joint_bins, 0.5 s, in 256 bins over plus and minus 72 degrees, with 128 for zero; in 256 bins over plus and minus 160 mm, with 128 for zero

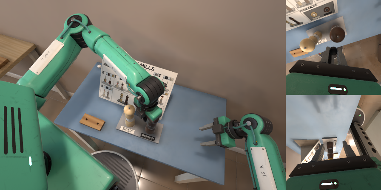R joints 72 71 -63 107 -63 95 -78, 482 -343 182, -22 45 -86, -90 -44 0, 60. L joints 107 6 -90 109 -73 85 89, 390 -99 224, -1 -1 -100, -24 -97 2, 25. Torso joints 573. Base. Camera 158 -213 806, 46 28 -84, 57 -82 4

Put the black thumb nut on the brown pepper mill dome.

128 128 128 128 128 128 128 138 128 129 127 123 129 129 128 23 128 128 128 128
